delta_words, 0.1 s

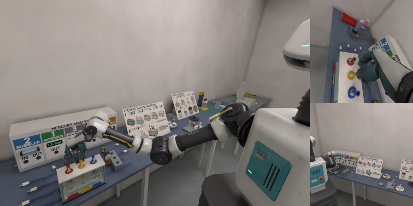R -340 497 561, -3 100 1, -99 -3 -13, 19, tips 14 30 124, 24 64 126, 6 64 125, -10 40 66, -21 39 59. Base. Camera 685, 2 33 95, 100 -7 0

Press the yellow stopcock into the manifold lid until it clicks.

R right 3 down 21 near 1 tipnear 1 tipright 1 open 8t508493502i500500500m500500500l500500500 B500500500
